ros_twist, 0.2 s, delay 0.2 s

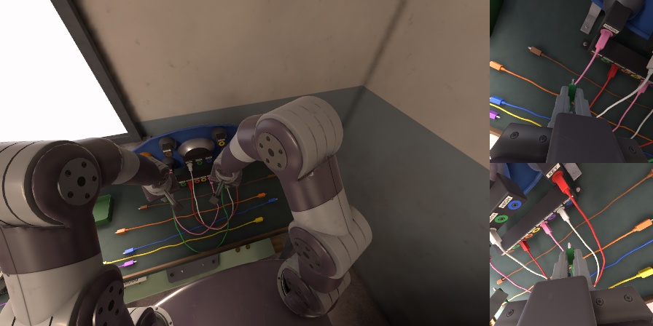R 433 -70 114, 38 5 -92, -39 -90 -21, 12. L 442 136 110, 32 11 -94, 28 -96 -2, 12. Base. Camera 17 -23 693, 64 -19 -75, -29 -96 0

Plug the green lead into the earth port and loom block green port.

right_twist: {linear: {x: 0.127, y: 0.122, z: 0.017}, angular: {x: 0.18, y: -0.04, z: 0.69}}
right_gripper: {position: 0.000}
left_twist: {linear: {x: 0.055, y: -0.056, z: -0.172}, angular: {x: 0.02, y: -0.01, z: -0.34}}
left_gripper: {position: 0.000}
cmd_vel: {linear: {x: 0.000, y: 0.000}, angular: {z: 0.00}}
